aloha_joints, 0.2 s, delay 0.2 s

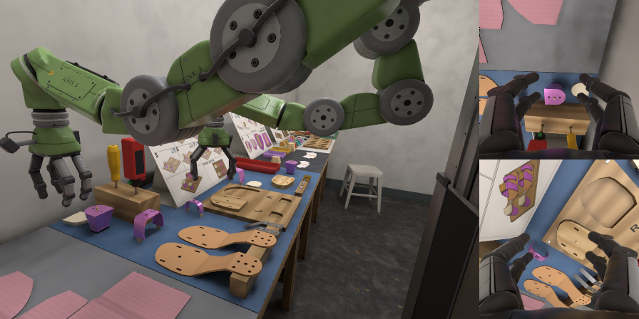R joints -7 -22 86 43 130 136 -80, 487 -143 103, 0 1 -100, -81 -59 -1, 91, tips 18 -53 147, 18 54 147, -18 53 147, -18 -54 147. L joints -1 54 -3 56 51 -136 -127, 673 188 121, 0 0 -100, 100 1 0, 62, tips 18 39 147, 18 -39 146, -18 -39 146, -18 39 146. Torso joints 714. Base. Camera 120 483 347, 39 -88 -26, -91 -42 4
[-0.019, 0.935, -0.050, 0.976, 0.885, -2.372, -2.221, 0.49, 0.018, 0.039, 0.147, 0.018, -0.039, 0.146, -0.018, -0.039, 0.146, -0.018, 0.039, 0.146, -0.128, -0.380, 1.492, 0.755, 2.265, 2.368, -1.390, 0.72, 0.018, -0.053, 0.147, 0.018, 0.054, 0.147, -0.018, 0.053, 0.147, -0.018, -0.054, 0.147, 0.714, 0.000, 0.000, 0.000]

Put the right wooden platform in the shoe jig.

[-0.128, 0.894, -0.064, 0.970, 0.808, -2.256, -2.189, 0.49, 0.018, 0.039, 0.147, 0.018, -0.039, 0.147, -0.018, -0.039, 0.147, -0.018, 0.039, 0.147, 0.155, -0.522, 1.493, 0.894, 2.248, 2.379, -1.442, 0.72, 0.018, -0.053, 0.147, 0.018, 0.054, 0.147, -0.018, 0.054, 0.147, -0.018, -0.054, 0.147, 0.713, 0.000, 0.000, 0.000]
